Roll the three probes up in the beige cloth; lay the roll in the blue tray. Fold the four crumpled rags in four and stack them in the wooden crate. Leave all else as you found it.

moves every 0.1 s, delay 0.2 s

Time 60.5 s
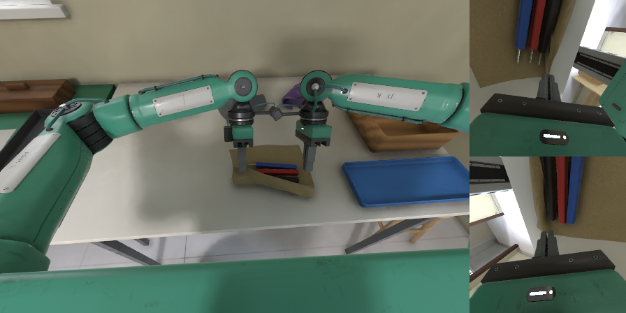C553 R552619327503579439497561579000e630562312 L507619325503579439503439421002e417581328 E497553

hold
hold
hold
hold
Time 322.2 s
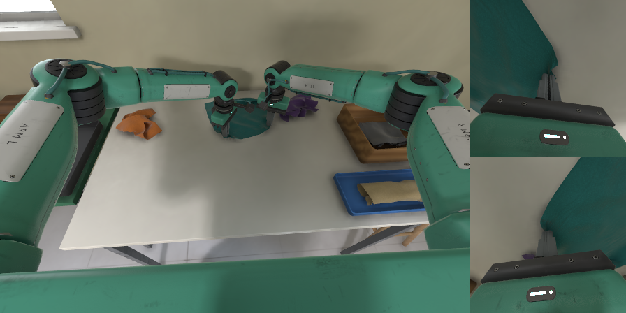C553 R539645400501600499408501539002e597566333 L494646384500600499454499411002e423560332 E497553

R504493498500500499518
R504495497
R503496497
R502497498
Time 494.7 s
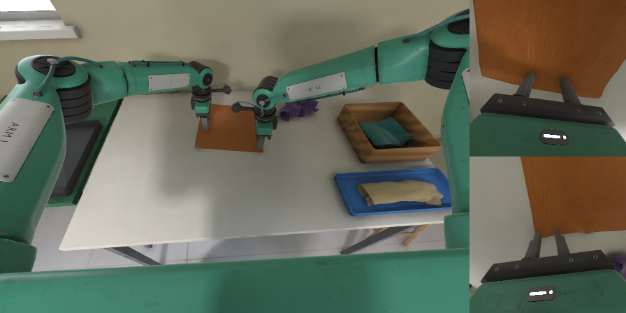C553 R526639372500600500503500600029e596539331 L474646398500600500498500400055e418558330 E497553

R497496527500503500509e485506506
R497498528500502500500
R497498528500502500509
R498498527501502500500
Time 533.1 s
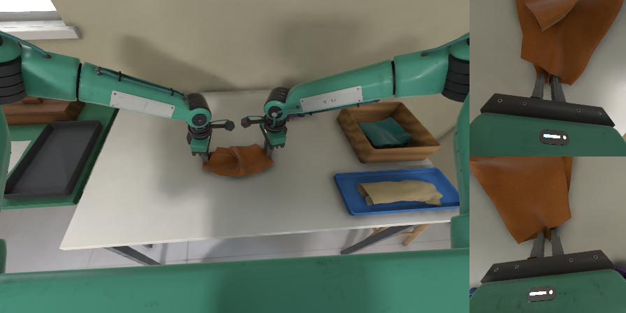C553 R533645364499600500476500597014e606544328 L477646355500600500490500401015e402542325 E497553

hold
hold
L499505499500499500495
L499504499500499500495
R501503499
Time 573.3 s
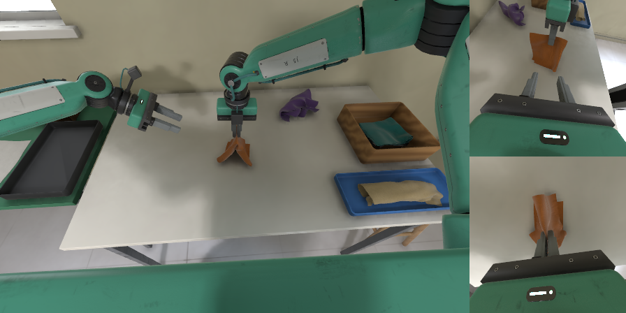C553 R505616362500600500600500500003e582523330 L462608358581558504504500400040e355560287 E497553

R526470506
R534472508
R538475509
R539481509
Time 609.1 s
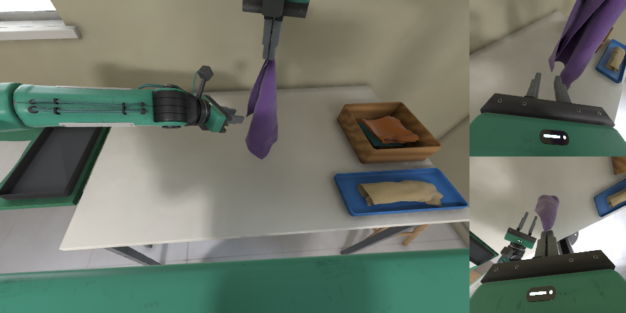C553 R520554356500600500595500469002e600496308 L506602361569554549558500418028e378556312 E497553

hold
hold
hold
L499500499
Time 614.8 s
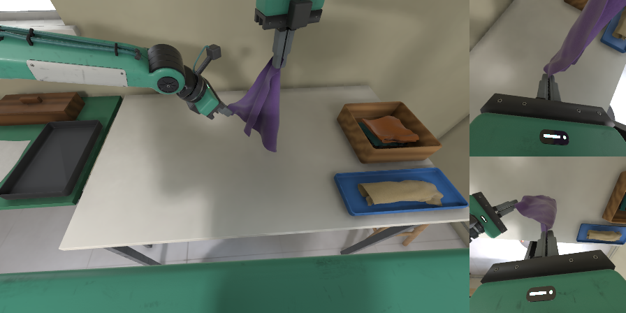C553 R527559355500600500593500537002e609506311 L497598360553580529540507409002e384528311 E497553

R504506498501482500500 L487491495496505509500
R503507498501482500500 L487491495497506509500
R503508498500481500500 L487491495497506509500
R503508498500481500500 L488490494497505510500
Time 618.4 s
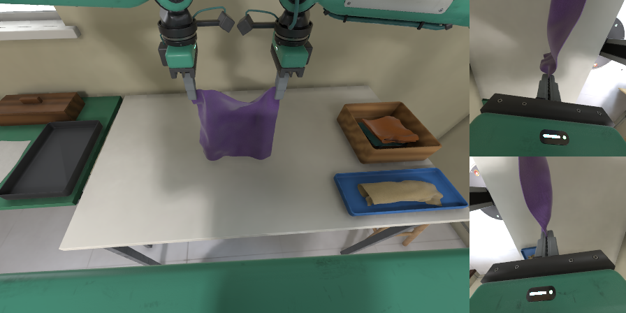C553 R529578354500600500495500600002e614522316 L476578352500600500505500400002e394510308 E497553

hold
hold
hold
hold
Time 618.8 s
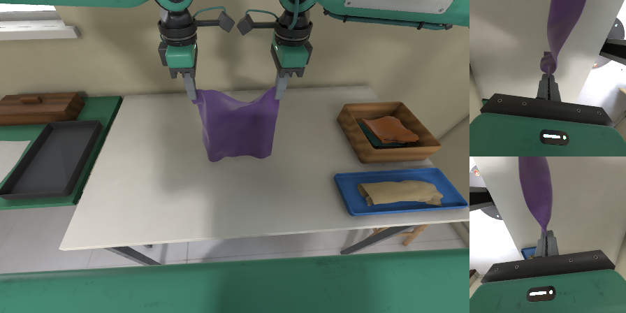C553 R529578354500600500495500600002e614522316 L476578352500600500505500400002e394510308 E497553

hold
hold
hold
hold
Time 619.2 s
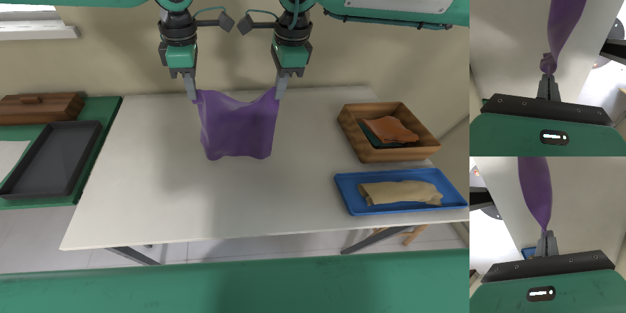C553 R529578354500600500495500600002e614522316 L476578352500600500505500400002e394510308 E497553

hold
hold
hold
hold
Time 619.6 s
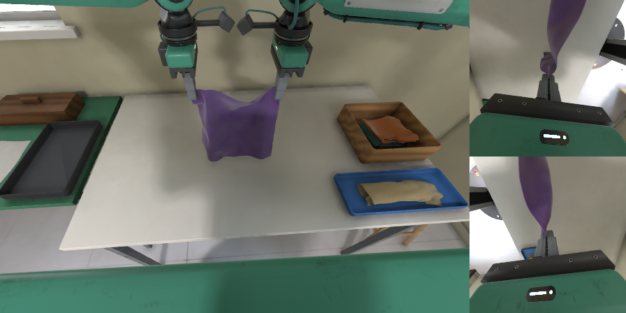C553 R529578354500600500495500600002e614522316 L476578352500600500505500400002e394510308 E497553

hold
hold
R501500499 L498500499
R503500499 L496501498
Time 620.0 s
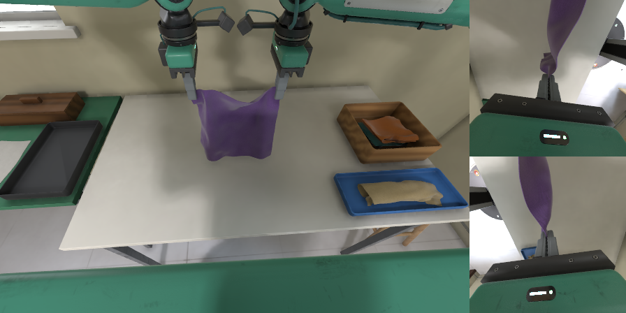C553 R529578354500600500495500600002e614522316 L476578352500600500505500400002e394510308 E497553

R504500499 L495501498
R504500499 L496501499
R504500499 L496501499
R504500499 L496501499
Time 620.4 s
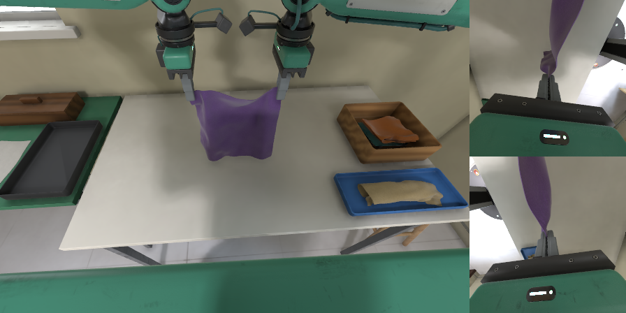C553 R531579354500600500495500600002e615523316 L475579352500600500505500400002e393511308 E497553

hold
R501499499 L499499498
hold
hold
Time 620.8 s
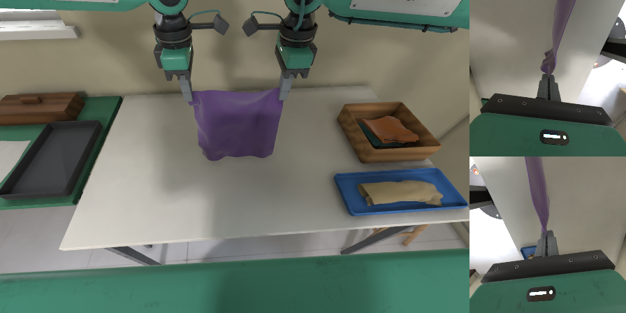C553 R532579354500600499495500600002e616523315 L474580352500600500505500400002e392511308 E497553

hold
hold
hold
hold
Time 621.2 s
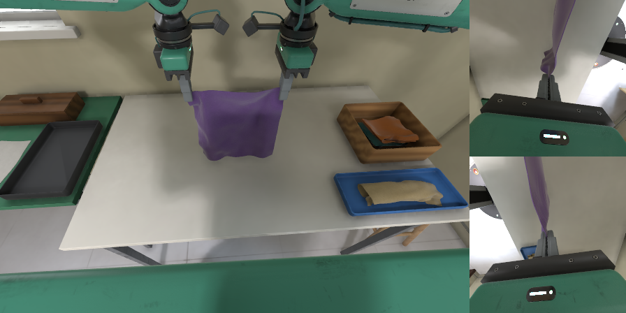C553 R532579355500600500495500600002e616523315 L474579351500600500505500400002e392511307 E497553

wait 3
R499499512 L499500513e506501504
R498500526 L498500526e510505509
R498501533 L497500533e512507511
R498501533 L497500533e513508512
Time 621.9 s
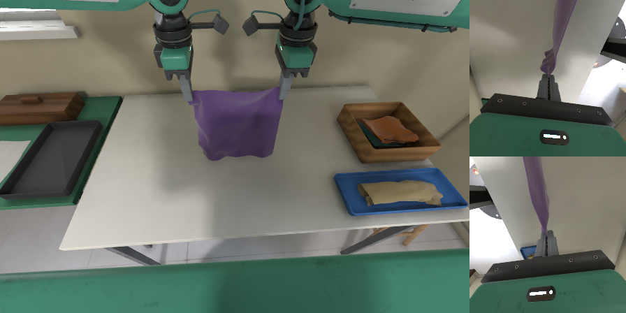C553 R532579360500600499496501600002e614524318 L473579357500600500505500400002e394512309 E497553

R499499531 L498499531e513508512
R498499530 L498499530e514509512
R498500531 L498499531e515509512
R498501531 L497501532e516510512
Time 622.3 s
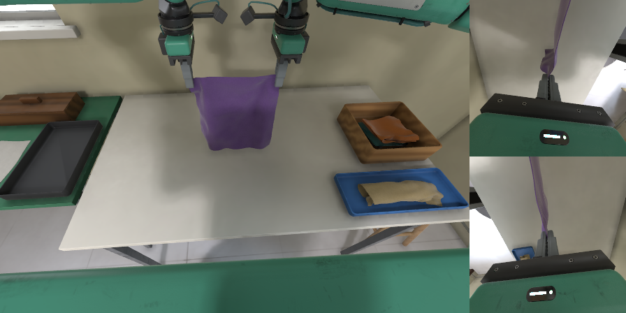C553 R531579372500600499495501600002e608525321 L473580369500600500505500400002e399515313 E497553

R499501528 L498501529e516510512
R499504523 L498503523e514511511
R499506515 L499506515e510509508
R499509507 L499510507e506508506
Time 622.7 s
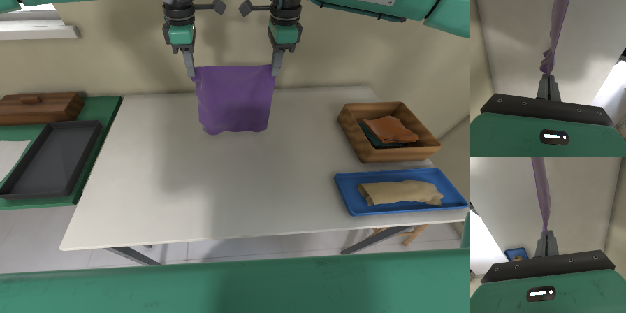C553 R531580385500600499496501600002e601527325 L472581382500600499505499400002e405518317 E497553

R500513499 L500514499
R500516493 L500516493
R501519487 L500518487
R501520482 L501520482
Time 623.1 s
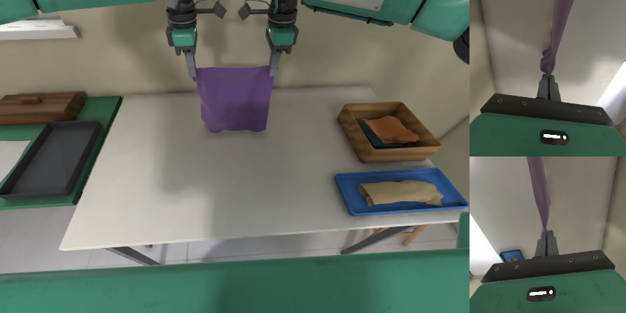C553 R531586387500600500495500600002e601530326 L472587384500600500505500400002e405521319 E497553

R501522477 L501523477e490506498
R501523474 L501524474e491505498
R501525472e512506496 L502525472e491506498
R501526470 L502527470e491507499
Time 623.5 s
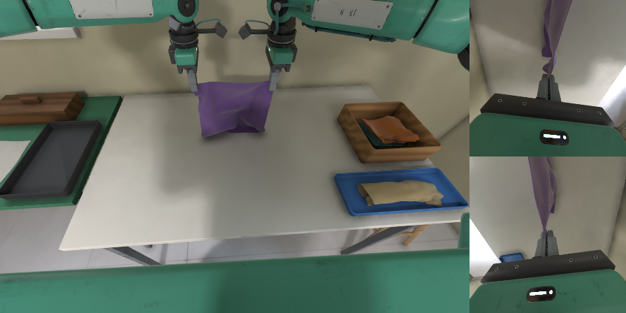C553 R531594380500600500495500600002e607533324 L472595377500600500505500400002e400522318 E497553

R501526469 L501528469e491508499
R502527468 L501528468e492508499
R502527468 L501528468e494508500
R502527467 L502527468
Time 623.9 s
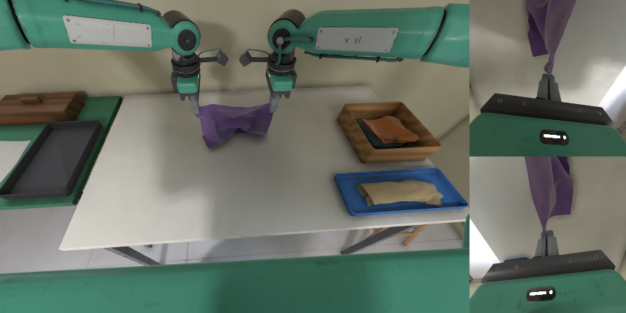C553 R532606368500600500495500600002e612536322 L473607365500600500505500400002e396525317 E497553

R502527467 L502527468
R501526468 L502526468
R501525468 L501525468e499508502
R501524468 L501525468e501507503
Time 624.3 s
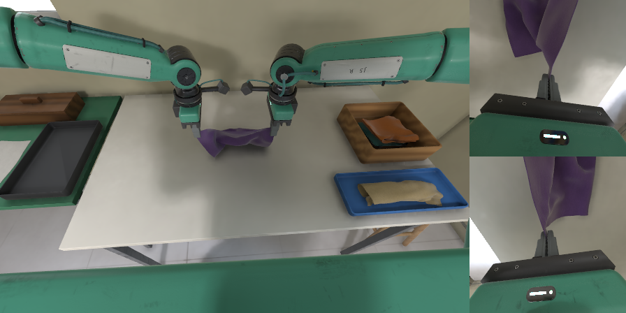C553 R532618354500600500495500600002e616540321 L474619351500600500505500400002e394528317 E497553

R502523468 L502524468e503508504
R502524469 L502524469
R501523470 L501523470
R501522471 L501522472
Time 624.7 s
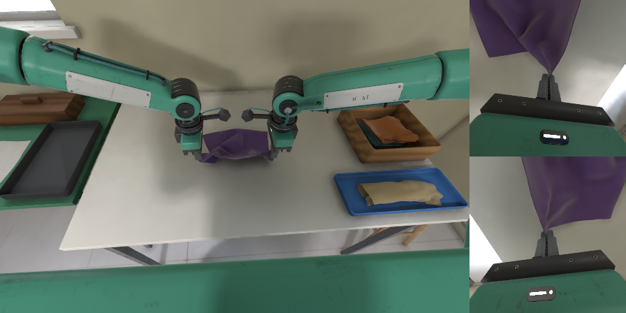C553 R533629341500600500495500600002e618545321 L474630338500600500505500400002e394531318 E497553

R501521472 L501522472
R501520474e499510502 L501520474e508510506
R501512483 L501512484
hold
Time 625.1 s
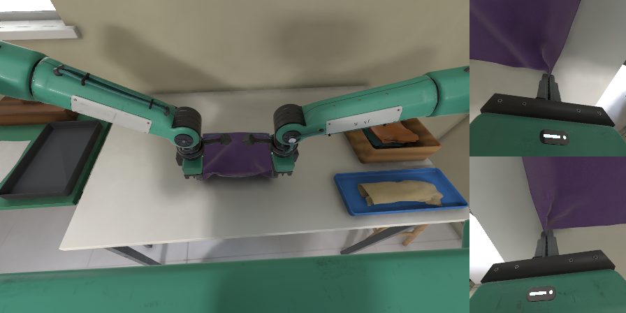C553 R533639330500600500495500600002e619550321 L475639327500600500505500400002e395535320 E497553

L500500498
L499499499
hold
hold
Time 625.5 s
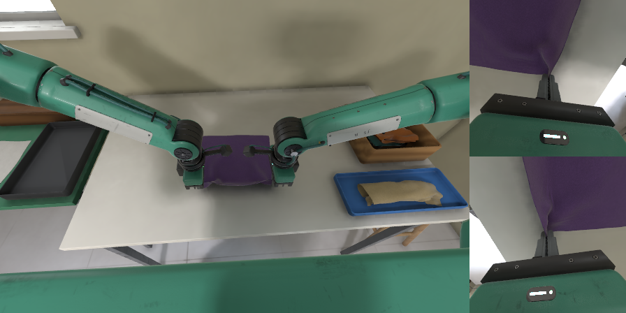C553 R533641327500600500495500600002e619550321 L475642324500600500505500400002e396536320 E497553

hold
R500500499
hold
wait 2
R500500496500500500513 L500501496500500500513
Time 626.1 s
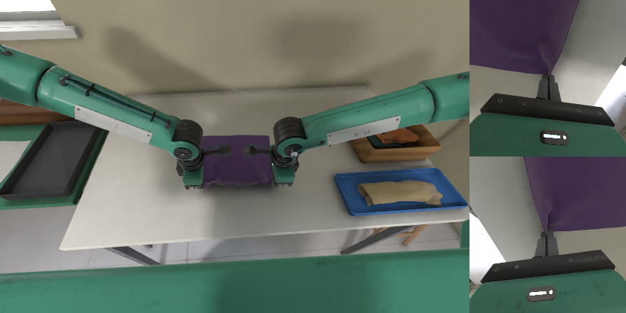C553 R533641327500600500495500600002e619550321 L475641324500600500505500400002e396536320 E497553

R500502493500500500524 L500503493500500500524
R500502491 L500502491
R500500492501500500513 L500500492500500500512
R500499493 L500499493
R500496493500500500500 L500497493
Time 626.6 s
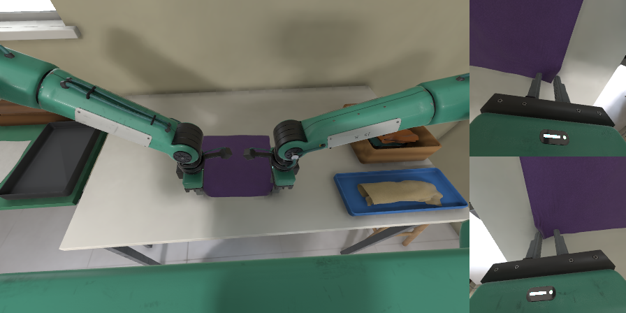C553 R534642324500600500495500600038e619551321 L475642321500600500505500400038e396536321 E497553

R500484493 L500484493
R500472495 L501472494
R500478496 L501477496
R500491498500500500503 L500491498500501500503
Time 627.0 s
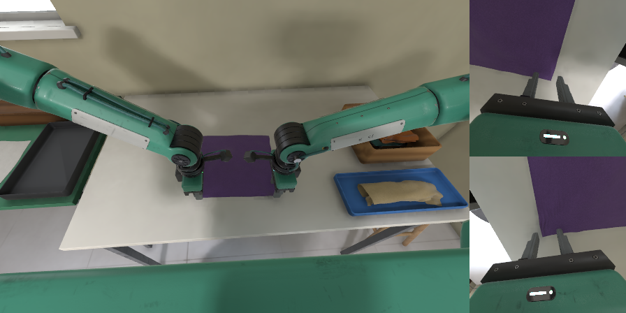C553 R534638322500600500496500600038e620548320 L475638319500600500505500400038e395533319 E497553

hold
hold
hold
hold
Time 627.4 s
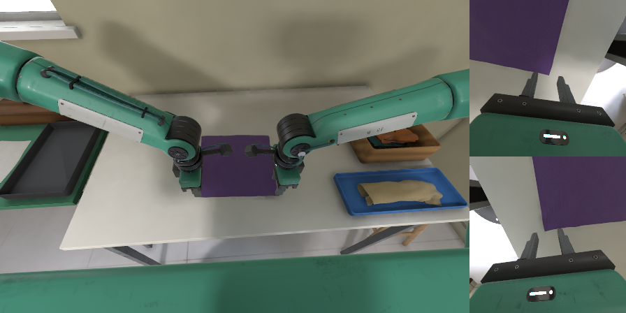C553 R534634322500600500495500600041e621547319 L475634319500600500504500400041e394531318 E497553

hold
hold
R497500513500500500503e494498503 L501500513500500500503
R493501526500500500507e490498506 L503501527500500500506e506502503
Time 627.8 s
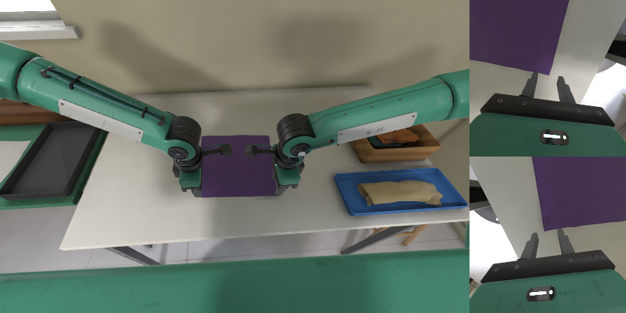C553 R534634322500600500495500600041e621547319 L475634319500600500504500400041e394531318 E497553

R492502533 L504502534
R492502533500500500504 L504502534500500500504
R492501533 L504501533
R492501532501500500503 L505501533501500500504
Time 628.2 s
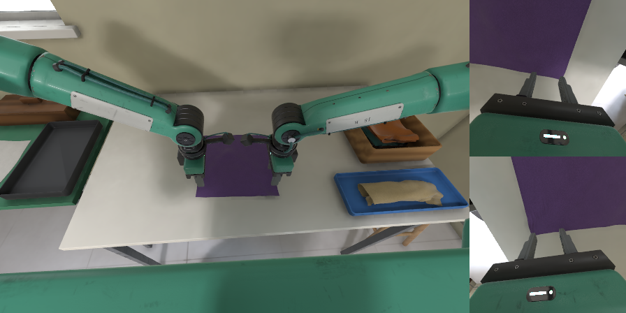C553 R531634334500600499496501600052e617547322 L477635332500600499504499400051e396533320 E497553

R492502532 L504501533e509506506
R493502529 L504501531e510505506
R496500519 L502500519
hold
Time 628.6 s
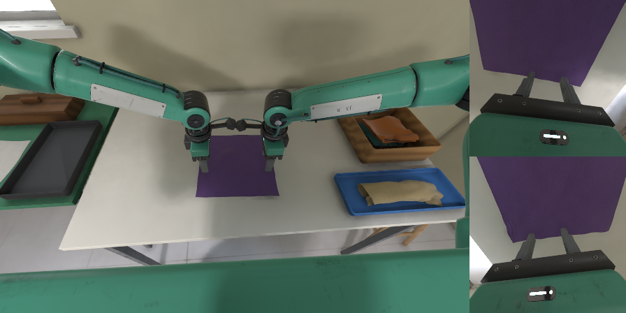C553 R528635348500600500496500600055e612548325 L479636346500600500504500400055e400535322 E497553

L500499499
hold
R500501499500500500500 L500501499
R502508500 L498508500
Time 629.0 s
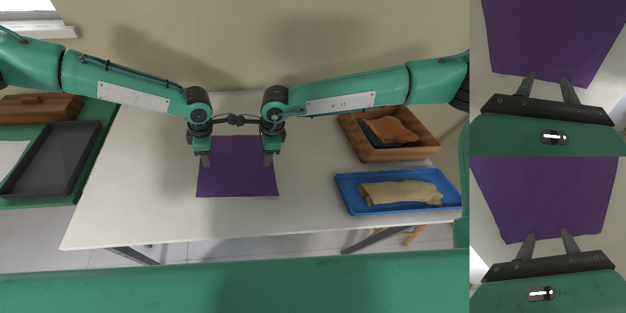C553 R528635350500600500496500600055e611548325 L479636348500600500504500400055e400536322 E497553

R504516500500501500500 L496515502500501500500
R505520501500502500500e500509501 L495518503500502500500
R504520501500502500500 L496518502
R502515500 L497516501500501500500
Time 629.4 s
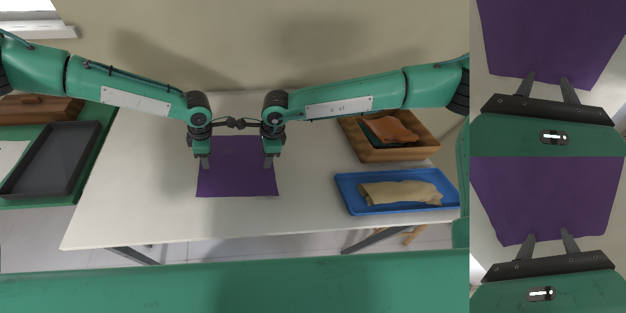C553 R529641350500600500497500600055e612551325 L478642348500600500503500400055e400539323 E497553

R501510499 L499513499
R500505499 L500507499
hold
R501504499500500500493 L500505499500500500493
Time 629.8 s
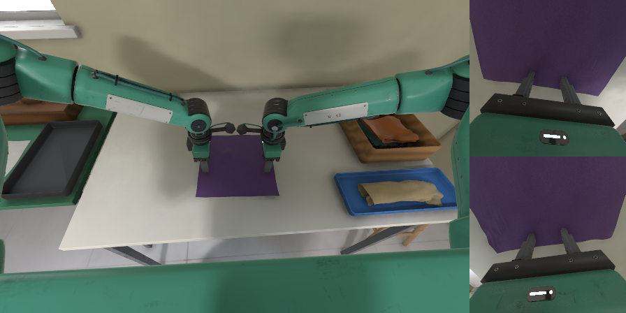C553 R530645351500600500498500600054e611553327 L477646350500600500502500400055e401542324 E497553

hold
hold
L499505499
R500504499500500500494 L499505499500500500494e502501501
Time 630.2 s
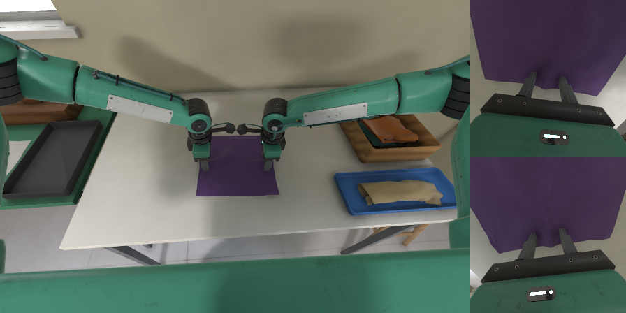C553 R530645351500600500498500600048e611553327 L477646350500600500502500400048e401543325 E497553

hold
hold
hold
R501504499500500500495 L499505499500500500494
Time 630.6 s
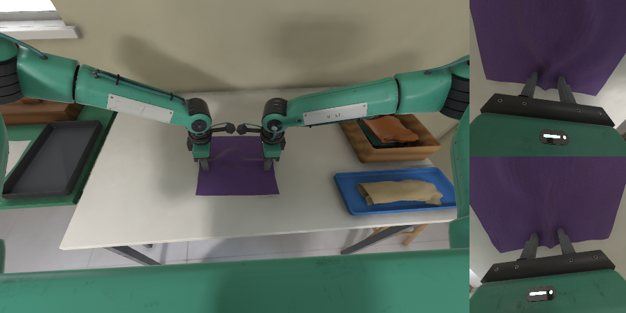C553 R530645351500600500498500600042e611553327 L477646350500600500502500400043e401542325 E497553

hold
hold
hold
R501504499500500500493 L499505499500500500493
hold
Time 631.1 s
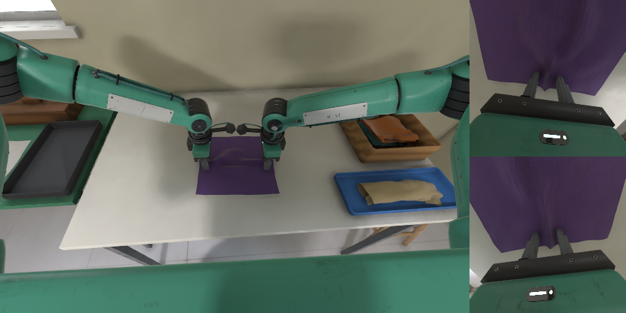C553 R530645351500600500498500600037e611553327 L477646350500600500502500400037e401542325 E497553

hold
hold
R500504499500500500494 L499505499500500500495
hold
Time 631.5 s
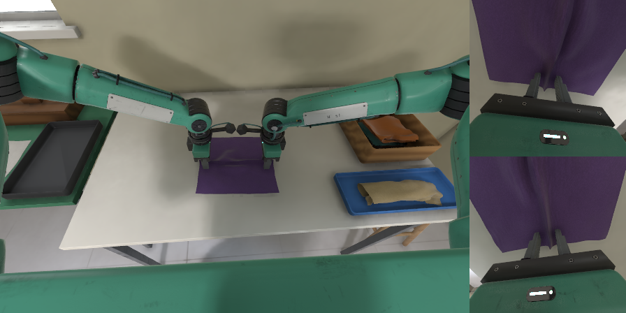C553 R530645351500600500498500600031e611553327 L477646350500600500502500400030e401542325 E497553

hold
hold
R500504500500500500494 L499505499500500499493
hold
hold
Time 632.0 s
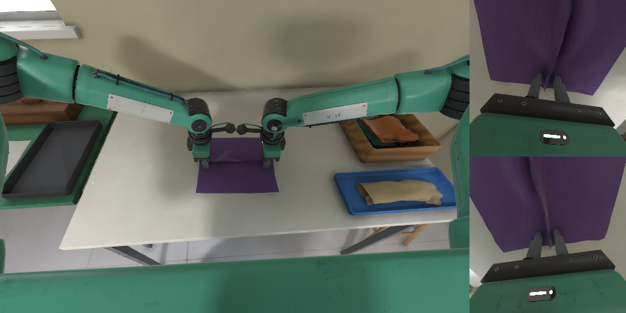C553 R530645351500600500498500600019e611553327 L477646350500600500502500400019e401542325 E497553

hold
R501504499500500501494 L499505499500500500494
hold
hold
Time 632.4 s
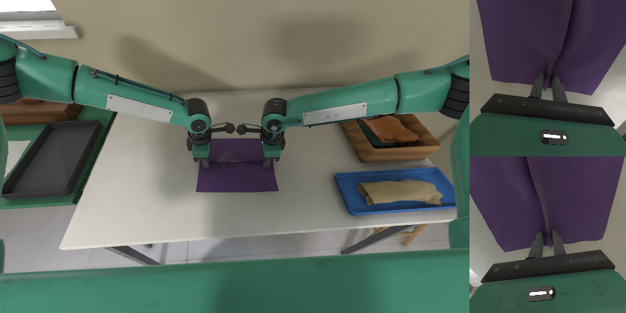C553 R530645351500600500498500600014e611553327 L477646350500600500501500400015e401542325 E497553

hold
R500504499500500500494 L499505499500500500494
hold
hold
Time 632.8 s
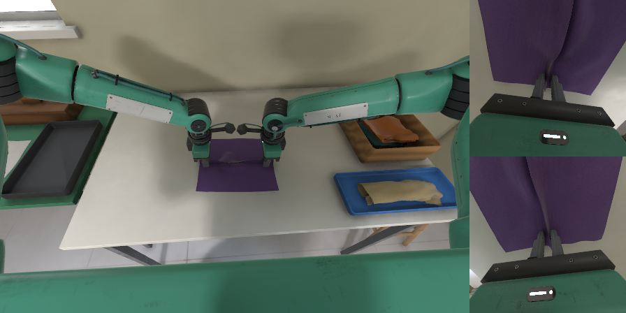C553 R530645351500600500498500600008e611553327 L477646349500600500501500400008e401542325 E497553

hold
R501503499
L499504500
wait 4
R501491499 L500491499500499500500
R501478499 L500479499
R500469500500499500493 L500469499501499500495
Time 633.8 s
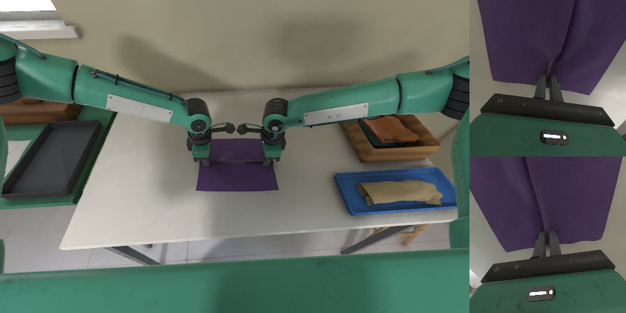C553 R530644351500600500498500600007e612553326 L477645349500600500502500400007e401541324 E497553

R499466498 L500466497e496481494
R500465499 L499464498e496479493
R500466500 L500466499e495482493
R500479500 L500479499e497491496
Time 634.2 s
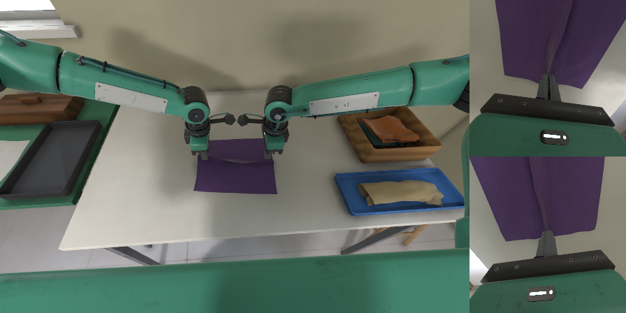C553 R530631351500600500497500600000e614546324 L477631349500600501503501400002e398533321 E497553

R500493499500499499500
hold
R499500499500500500500
hold
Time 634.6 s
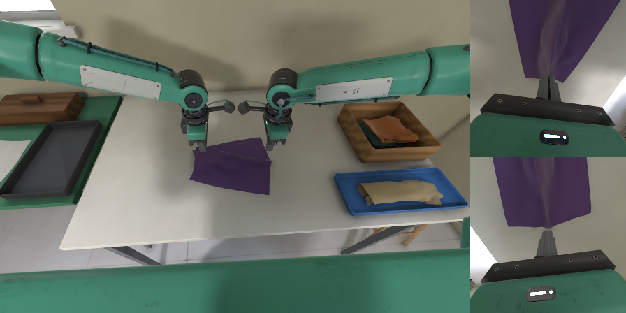C553 R530625351500600500496500600000e614543323 L477626349500600500503500400002e397530320 E497553

R500500499500500500525
R494508499500501500500 L500499499
R487519498500502500540
R483526498500503500525
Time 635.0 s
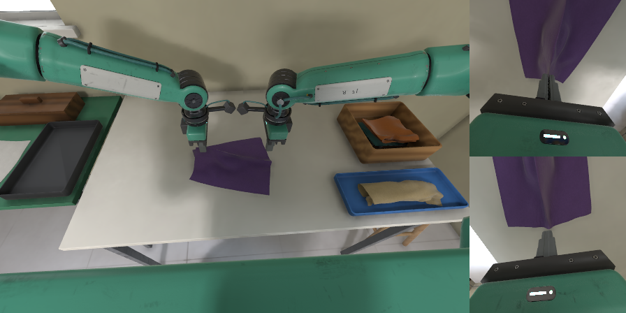C553 R529627351500600500497500600025e613544324 L477626349500600500503500400002e397530320 E497553

R483526498500504500500
R488525498
R495522498
R499521499
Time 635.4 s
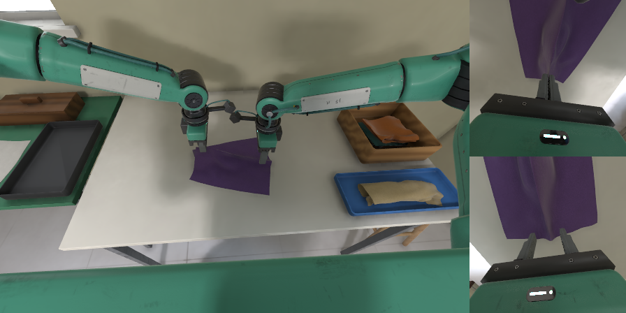C553 R523638350500600499501501600050e607550328 L477626349500600500503500400002e398530319 E497553

R500520499
R500514499
hold
hold
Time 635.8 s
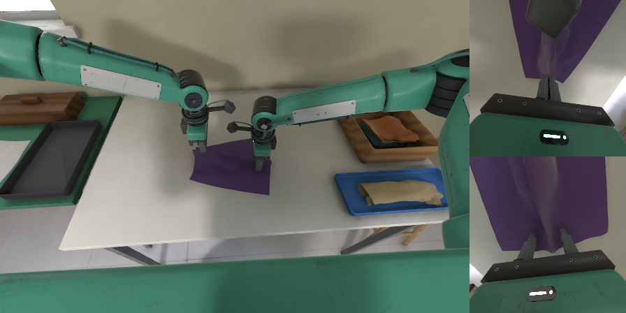C553 R522645350500600500501500600050e605555329 L477626349500600500503500400002e397530319 E497553

R500503499500500500490
R500503499500500500490
R500503499500500500495
R501503499500500500503
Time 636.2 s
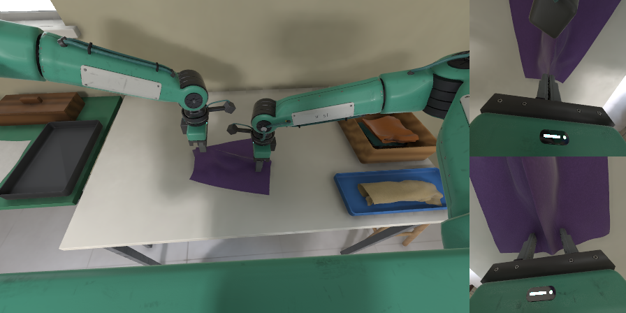C553 R522645350500600500501500600040e605555329 L477626349500600500503500400002e397530320 E497553

R501503499500500500493
R501503498500500500490
R501503498500500500490
R501503499500500500503
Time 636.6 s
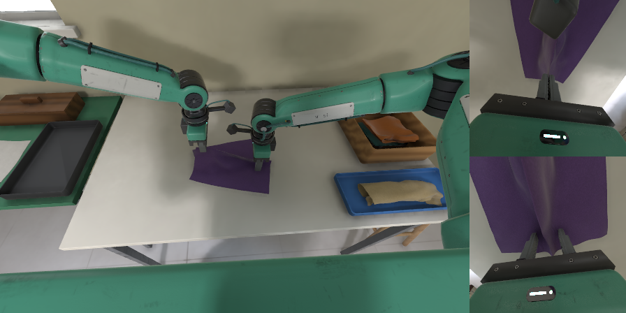C553 R522645350500600500501500600033e605555329 L477626349500600500503500400002e398530320 E497553

R501503499500500500496
hold
hold
hold
